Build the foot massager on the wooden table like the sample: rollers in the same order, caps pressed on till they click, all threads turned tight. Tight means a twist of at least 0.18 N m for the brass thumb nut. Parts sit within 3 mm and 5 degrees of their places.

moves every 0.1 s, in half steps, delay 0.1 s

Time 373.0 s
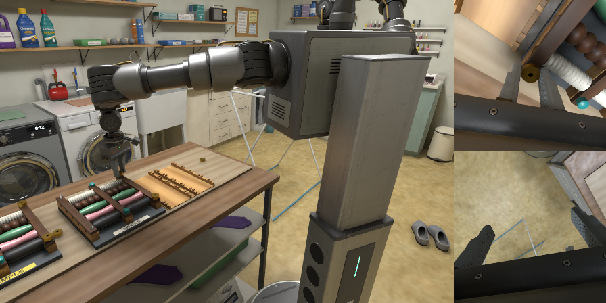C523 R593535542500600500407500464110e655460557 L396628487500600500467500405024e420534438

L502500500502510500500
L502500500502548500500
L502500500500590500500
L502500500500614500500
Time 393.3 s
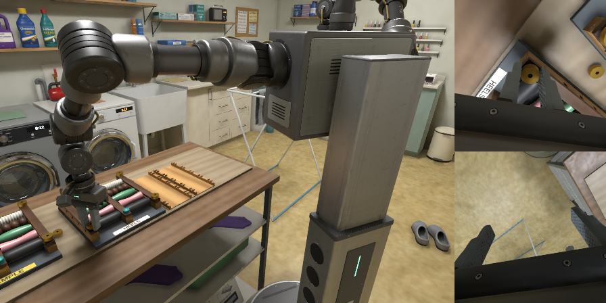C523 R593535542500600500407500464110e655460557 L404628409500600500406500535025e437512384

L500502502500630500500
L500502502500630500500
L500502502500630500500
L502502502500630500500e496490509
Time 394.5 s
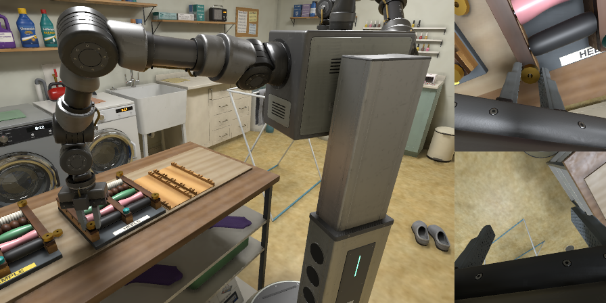C523 R593535542500600500407500464110e655460557 L404628409500600500600500500025e432505392

L500500500500622500500
L500500500500584500500
L500500500500544500510
L500500502500516500506
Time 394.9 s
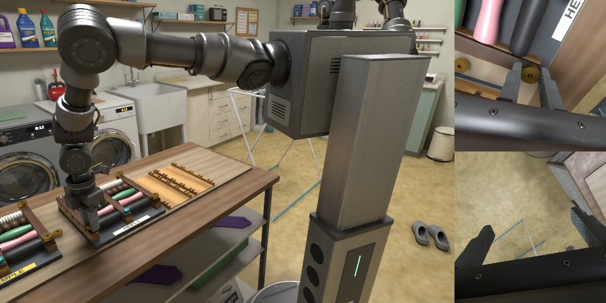C523 R593535542500600500407500464110e655460557 L404628409500600500583500444025e432504393

hold
hold
hold
hold
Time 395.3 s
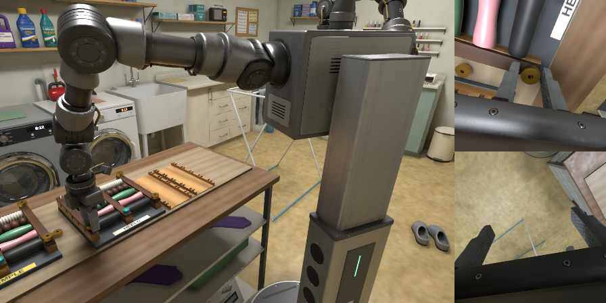C523 R593535542500600500407500464110e655460557 L404628409500600500581500441031e431504394

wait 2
L500500498500450500500
L500500498500400500500e505512487
L500500500500372500500
L500500502500370500500
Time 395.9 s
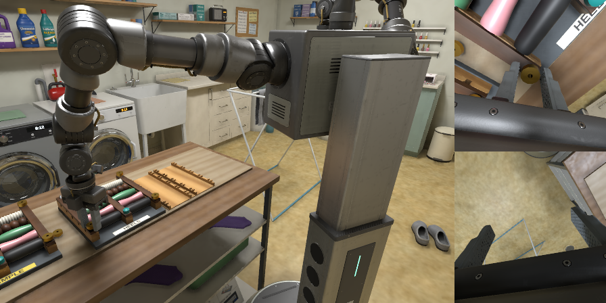C523 R593535542500600500407500464110e655460557 L404629409500600500600500491031e432505392

L502500500500370500500
L502500500500370500500e507512484
L500500500500370500500
L500498500500370500500
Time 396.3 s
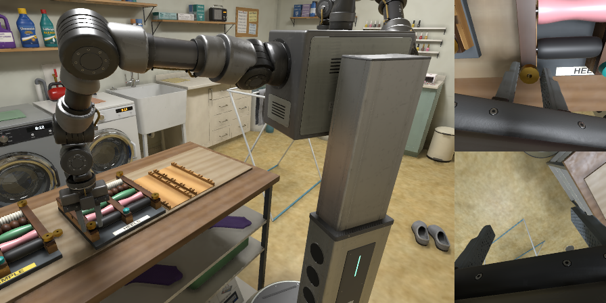C523 R593535542500600500407500464110e655460557 L404629409500600500569500572031e434507389

L500500498500370500500
L500500500500372500500
L500500500500370500500e507514486
L502498500500368500500
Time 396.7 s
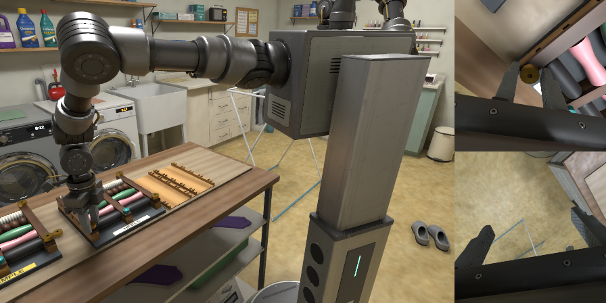C523 R593535542500600500407500464110e655460557 L404629409500600500487500599031e435509387

L500498502500368500500
L500500500500370500500
L500500500500370500500e507516486
L500500500502370500500
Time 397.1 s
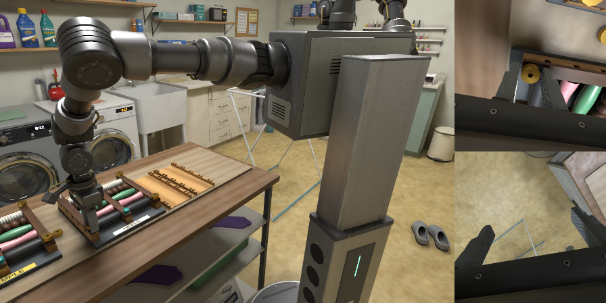C523 R593535542500600500407500464110e655460557 L404629409500600500421500561031e436510385

L500500500502370500500
L502500498500370498500e507516486
L500500500500368498500
L500500500500370500500
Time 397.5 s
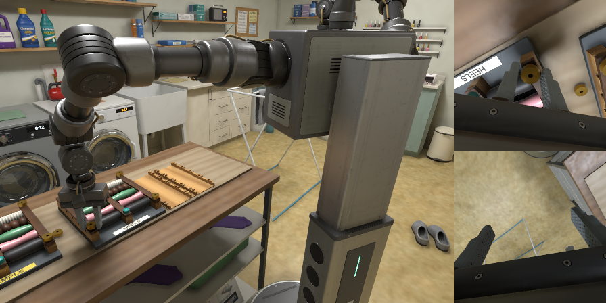C523 R593534542500600500407500464110e655460557 L404628409500600500406500465031e438514382

L500500500500370500500
L500498502500370500500e511518483
L502500500500370498500
L502500500500376500500
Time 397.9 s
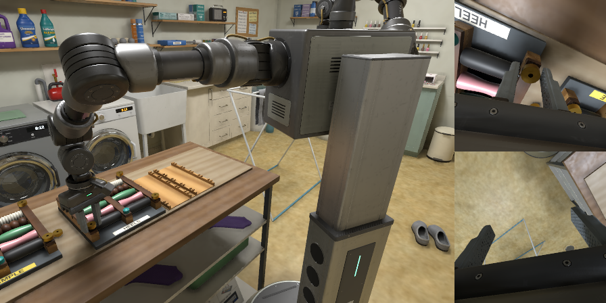C523 R593535542500600500407500464110e655460557 L404629409500600500469500405031e439518379

L500498500500406500500e509516492
L500500500500444500482
L500500500500476500500
L500500500500492500500
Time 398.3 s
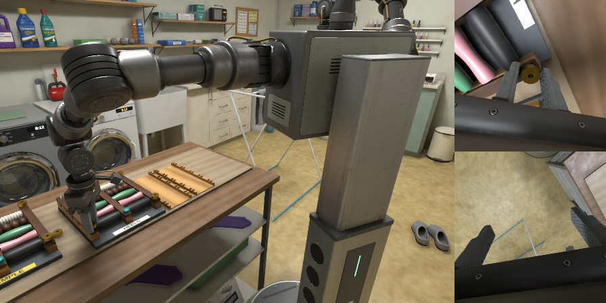C523 R593535542500600500407500464110e655460557 L404629409500600500515500401028e441520378

hold
L500500502500508500500
L500500502500548500500
L500500502500594500500
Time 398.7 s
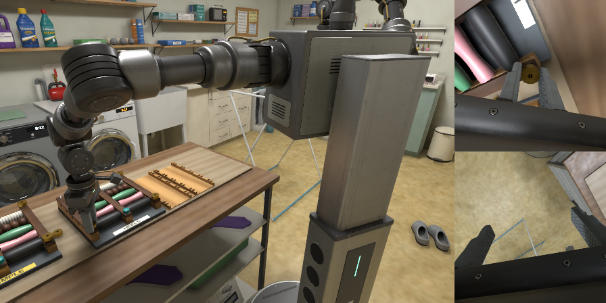C523 R593535542500600500407500464110e655460557 L404629409500600500512500401025e440520378

L500500502500622500500e492482510
L500500502500626500500
L500500502500628500500
L500498502500628500500
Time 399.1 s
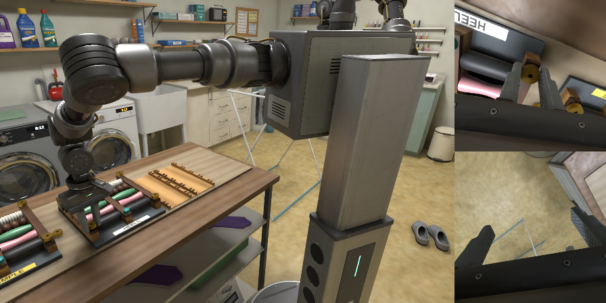C523 R593535542500600500407500464110e655460557 L404629409500600500428500431025e438516381

L500498502500626500500e494486509
L500498502500626500500
L500498502500626500500
L500498502500626500500
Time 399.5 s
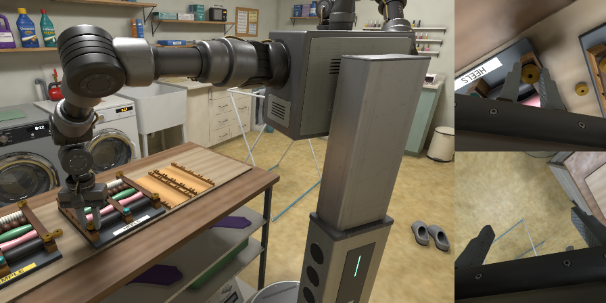C523 R593535542500600500407500464110e655460557 L404629409500600500400500500025e437513382

L500498502500626500500e494490509
L500498502500626500500
L500498502500626500500
L500498502500628500500
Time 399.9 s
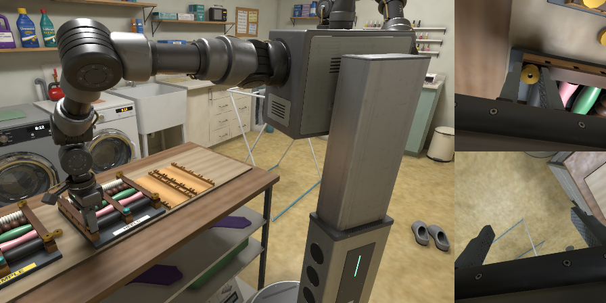C523 R593535542500600500407500464110e655460557 L404629409500600500444500583025e435510386

L500498502500626500500
L500498502500626500500e497492507
L502498502500626500500
L502498502500628500500
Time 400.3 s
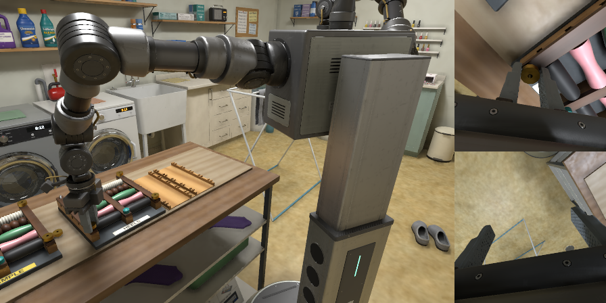C523 R593535542500600500407500463110e655460557 L404629409500600500527500596025e434508388

L502498502500628500500
L500498502500626500500
L500498502500628500500
L500498502502626500500e497494507
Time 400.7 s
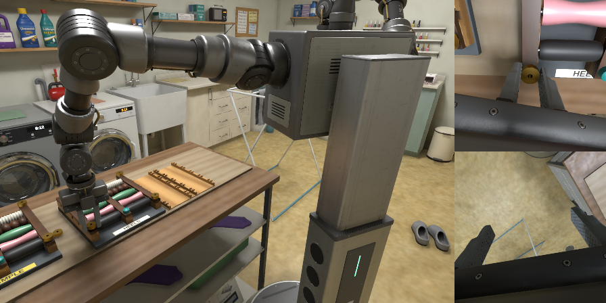C523 R593535542500600500407500464110e655460557 L404629409500600500591500541025e433506391

L500498502502626500500
L500498500500626500500
L500498500500626500500
L500498500500620500500
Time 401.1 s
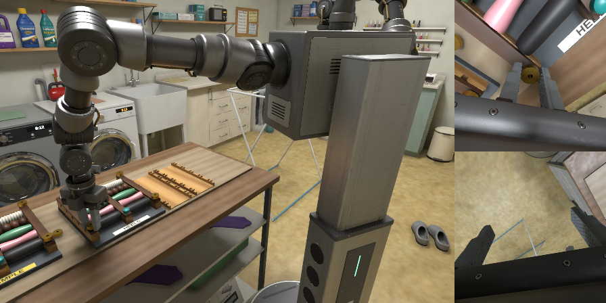C523 R593535542500600500407500464110e655460557 L404629409500600500590500457025e432504393

L500498502500584500500e498498502
L500498502500544500510
L500498502500516500506
hold
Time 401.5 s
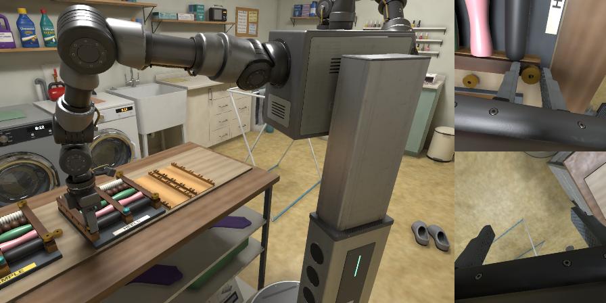C523 R593535542500600500407500464110e655460557 L404629409500600500567500425035e431504394

hold
hold
hold
hold
hold
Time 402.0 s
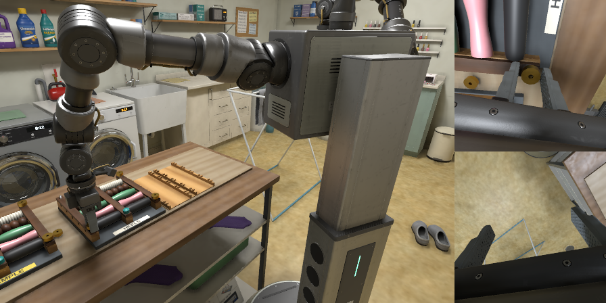C523 R593535542500600500407500464110e655460557 L404629409500600500566500425031e431504394

hold
L500498500500450500500
L500500500500400500500
L500500498500372500500
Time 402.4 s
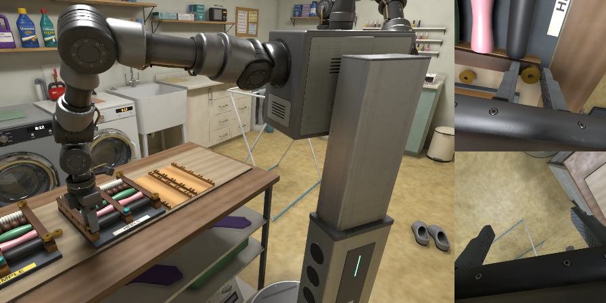C523 R593535542500600500407500464110e655460557 L404628409500600500586500450031e432504393

L502500498500372500500
L500498500500370500500e508510482
L502500502500368500500
L500500502500368500500
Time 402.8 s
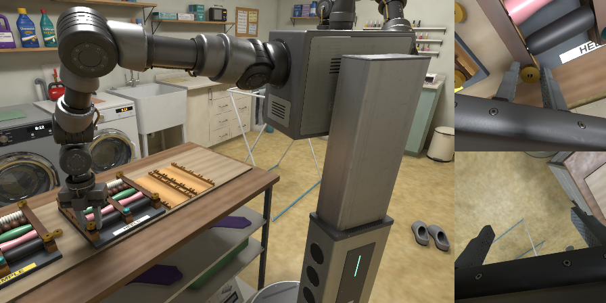C523 R593535542500600500407500464110e655460557 L404629409500600500593500536031e433506390

L502500498500370500500
L500498498500370500500
L500498500500370500500e507510486
L500500500500370500500
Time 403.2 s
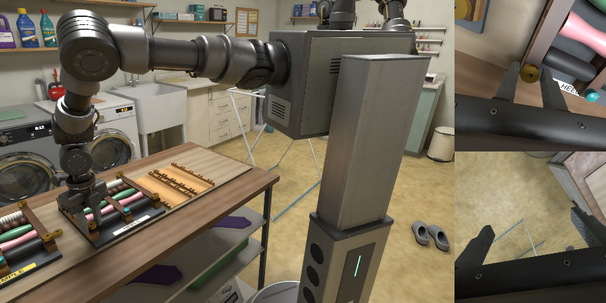C523 R593535542500600500407500464110e655460557 L404628409500600500531500595031e434507388

L500500500500368500500
L500500500500368500500e507512486
L500500502500370500500
L500500502500370498500
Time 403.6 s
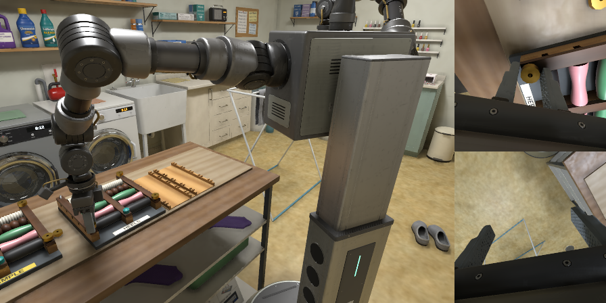C523 R593535542500600500407500464110e655461557 L404629409499600500444499583031e436510386

L502500500500370498500e507512486
L500500500500370500500
L500500500500370500500
L500498498500370500500e509516486
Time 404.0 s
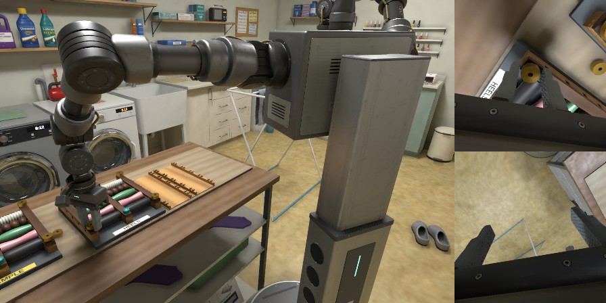C523 R593535542500600500407500464110e655460557 L404629409500600500400500508031e437512383

L500498500500370500500
L502500500500370500500
L500500500500372500500e507518486
L500500500500370500500
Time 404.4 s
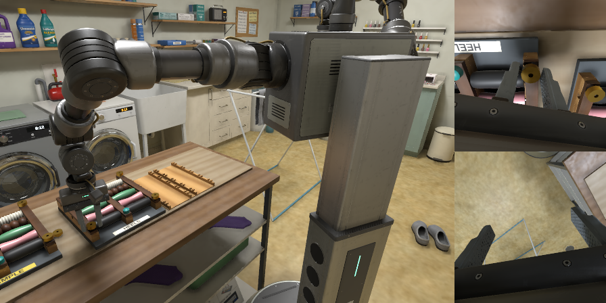C523 R593535542500600500407500464110e655461556 L404629409500600500424500435031e438515381

L500500502502376500500
L502502500500406498500
L500498500500442500481
L500498500500476500500
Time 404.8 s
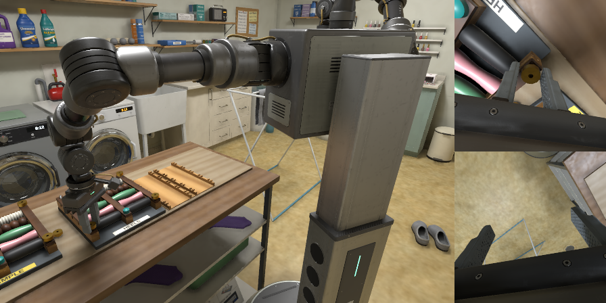C523 R593535542500600500407500464110e655460557 L404629409500600500490500400031e440518379

hold
hold
L500500502500508500500e501504496
L500500502500550500500e498498502
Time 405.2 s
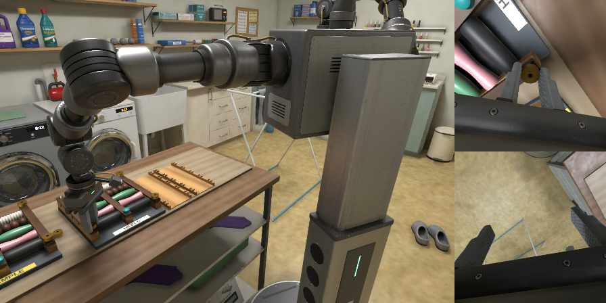C523 R593535542500600500407500464110e655460557 L404629409500600500493500400025e440519379

L500500502500596500500
L500500502500624500500
L500500502500630500500
L500500502500630500500e492488512
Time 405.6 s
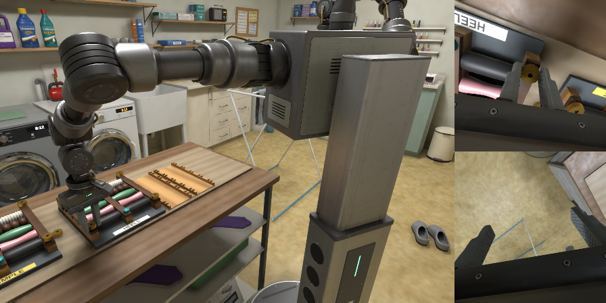C523 R593535542500600500407500464110e655460557 L404629409500600500427500432025e438515381

L500500502500630500500
L500500502500630500500
L500500502500632500500
L500500502500630500500e492488512
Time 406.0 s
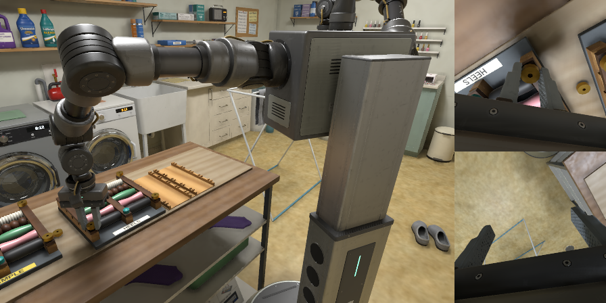C523 R593535542500600500407500464110e655460557 L404629409500600500401500515025e437512384

L500500502500630500500
L500500502500630500500
L500500502500632500500
L500500502500630500500e496490509
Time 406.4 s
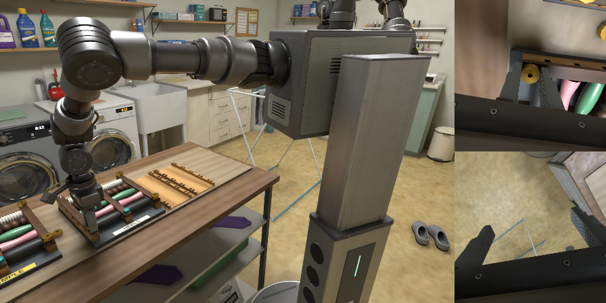C523 R593535542500600500407500464110e655460557 L404629409500600500450500586025e435509386

L500500502500632500500
L500498502500630500500
L500498502500632500500
L500498502500630500500
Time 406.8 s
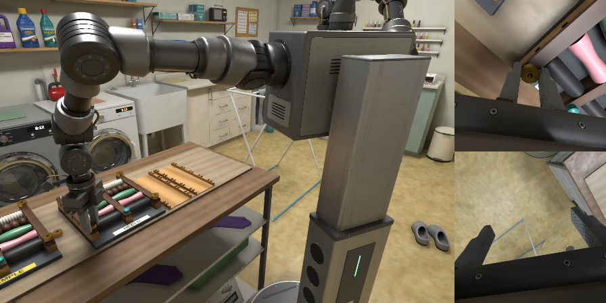C523 R593535541500600500407500464110e655460557 L404629409500600500536500593025e434507389

L500498502500630500500e497490507
L500498502500630500500
L500498502500630500500
L500498500500632500500
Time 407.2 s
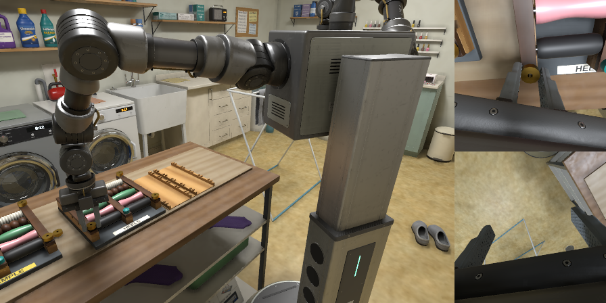C523 R593535541500600500407500464110e655460557 L404629409500600500596500529025e433506391

L500498502500630500500
L500498502500632500500e497494507
L500498502502624500500
L500498502502594500500
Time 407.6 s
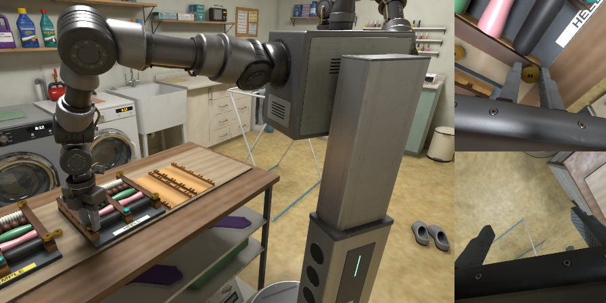C523 R593535542500600500407500464110e655460557 L404629409500600500583500445025e432504393

L500498500500556500510
L500498500500524500506
L500498500500508500500
hold
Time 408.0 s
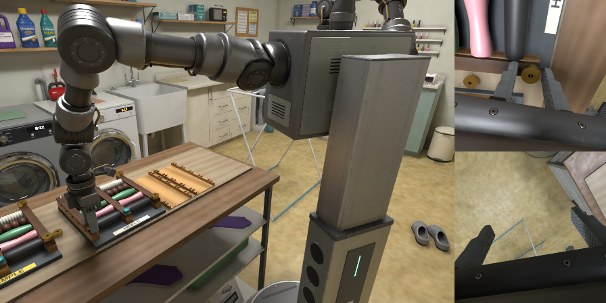C523 R593535542500600500407500464110e655460557 L404629409500600500566500425031e431504394

hold
hold
L502500500500450500500
L502500500500400500500
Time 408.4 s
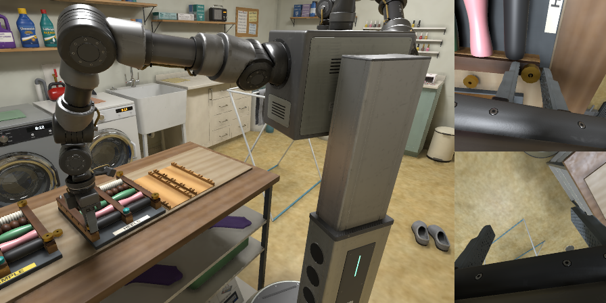C523 R593535542500600500407500464110e655460557 L404629409500600500573500432031e431504394

L500500500500370500500
L500500500500370500500e507510484
L500500500500370500500
L500500500500372500500
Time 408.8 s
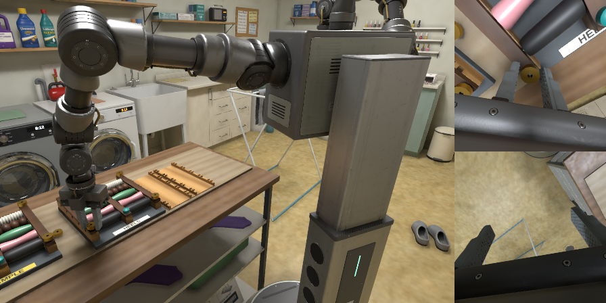C523 R593535542500600500407500464110e655460557 L404629409500600501599500514031e433505391

L500498498500370500500
L500498500500370500500e507512484
L502498500500368500500
L500500500500370500500
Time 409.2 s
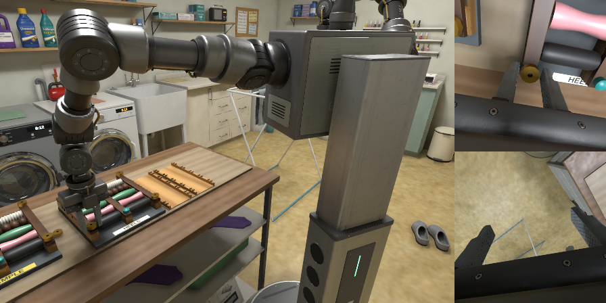C523 R593535542500600500407500464110e655460557 L404628409500600500550500586031e434507388

L502500500500370498500
L500500500500370500500e507514486
L500500500500368500500
L500500502500370500500
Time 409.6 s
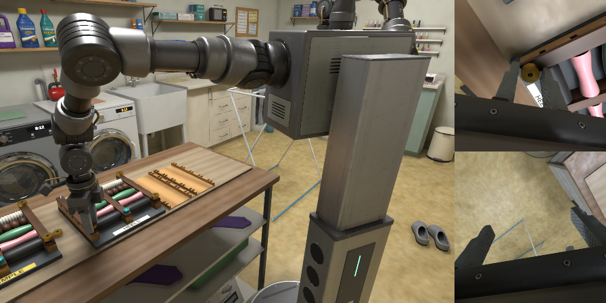C523 R593535542500600500407500464110e655460557 L404629409500600500465500594031e435509386

L502500500500368498500
L500500500500370500500e507514486
L500500500500370500500
L500500500500370500500
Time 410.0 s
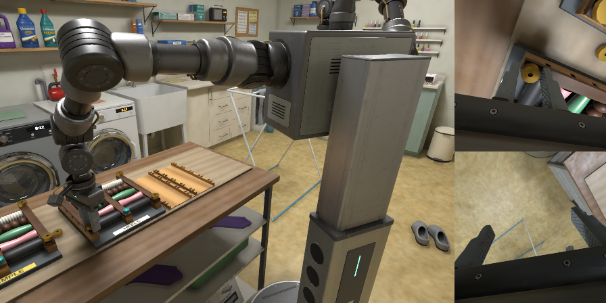C523 R593535542500600500407500464110e655460557 L404629409500600500405500530031e437512384

L500500498500370498500e508518488
L500498500500370500500
L500498500500370500500
L502498500500370500500
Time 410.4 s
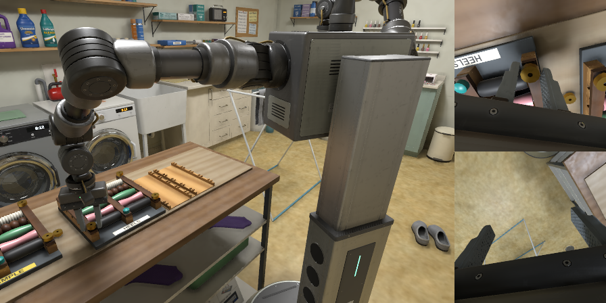C523 R593535542500600500407500463110e655461557 L404628409500600500411500454031e438514382

L500500502500370500500e509520484
L500500500500376500500
L500500500500408500500
L502500498500444500482
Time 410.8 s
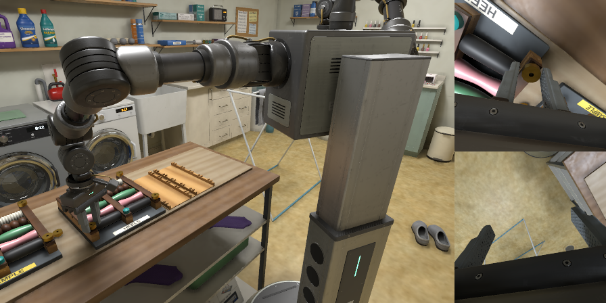C523 R593535542500600500407500464110e655460557 L404628409500600500478500403031e440518379

L500500500500476500500
hold
L500500502500498500500
L500500502500508500500
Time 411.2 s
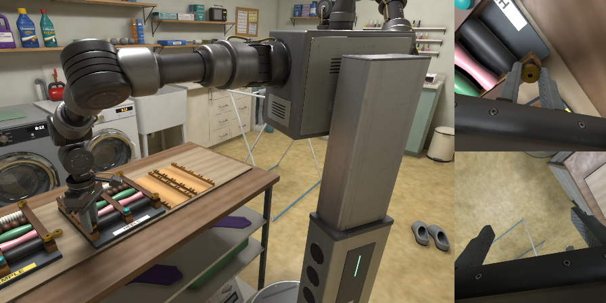C523 R593535542500600500407500464110e655460557 L404629409500600500494500400025e440519379

L500500502500550500500
L500500502500596500500e495488505
L500500502500624500500
L500500502500630500500
